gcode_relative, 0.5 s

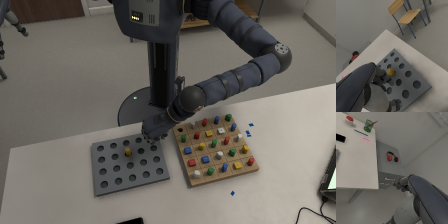R 475 -294 1062, 0 0 -100, 100 0 0, 96, tips 15 -12 123, 21 106 124, 4 106 125, -13 107 122, -28 104 102. L 523 179 831, -1 0 -100, -41 91 0, 20, tips 15 -23 125, 15 -71 126, 6 -43 72, -10 -41 63, -22 -39 56. Camera 944 346 1526, -60 -18 -78, -30 96 1

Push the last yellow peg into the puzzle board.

T1 G91 G1 X0.0 Y0.1 Z0.0
T2 G91 G1 X45.9 Y-73.9 Z-13.9 A-0.1 B0.0 C8.7 S19.6
T2 M100 (middle) 0.1 0.4 1.4
T2 M100 (ring) 0.1 0.2 2.2
T2 M100 (little) 0.7 0.0 2.4
